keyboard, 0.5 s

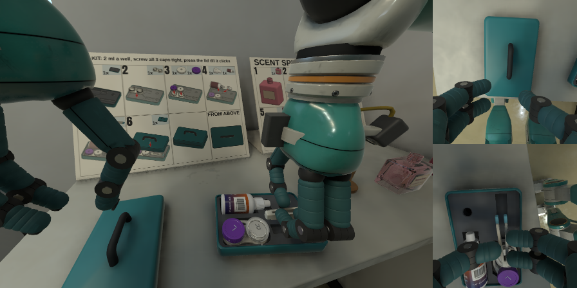R 92 165 131, 0 100 -1, 5 -1 -100, 4, tips 0 -12 129, 12 9 131, -12 9 131. L -125 100 94, -1 100 0, 97 1 23, 30, tips 0 24 146, 12 -23 147, -12 -23 147. Base. Head -14 26. Camera 217, 0 44 90, 100 0 0

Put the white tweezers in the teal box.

R> d13 f21 w2 k1 e2 x4
